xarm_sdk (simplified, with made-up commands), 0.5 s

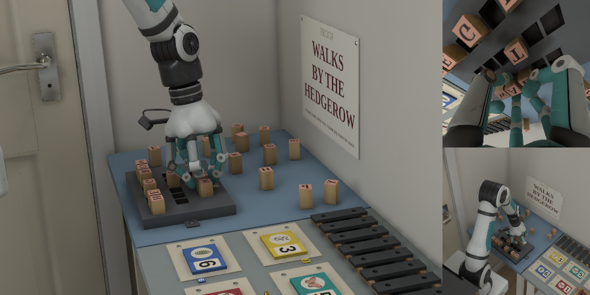R 524 74 41, 10 -14 -99, 98 -13 12, 16, tips 0 -24 147, 26 -9 108, 7 10 147, -7 10 146, -26 -8 108. Camera 107 -1126 559, 33 88 -34, 93 -37 -6
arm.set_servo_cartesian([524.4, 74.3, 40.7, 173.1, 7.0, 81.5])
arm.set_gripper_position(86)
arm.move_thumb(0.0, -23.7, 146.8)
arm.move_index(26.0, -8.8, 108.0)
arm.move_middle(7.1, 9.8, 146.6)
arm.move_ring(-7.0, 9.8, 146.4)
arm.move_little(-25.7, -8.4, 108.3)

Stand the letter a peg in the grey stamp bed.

arm.set_servo_cartesian([523.7, 74.1, 37.1, 173.1, 6.9, 81.4])
arm.set_gripper_position(16)
arm.move_thumb(0.0, -21.4, 146.5)
arm.move_index(26.1, -8.9, 108.0)
arm.move_middle(7.1, 8.9, 146.6)
arm.move_ring(-7.0, 9.9, 147.4)
arm.move_little(-26.2, -8.4, 108.8)
